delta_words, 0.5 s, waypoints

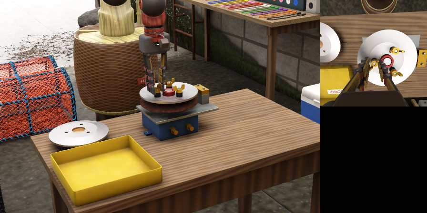R -35 557 1566, 0 100 -1, 90 0 44, 25. Base. Camera 727, -2 37 93, 100 4 0

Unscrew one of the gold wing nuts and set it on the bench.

R right 1 away 1 ccw 6 close 25 B500500500
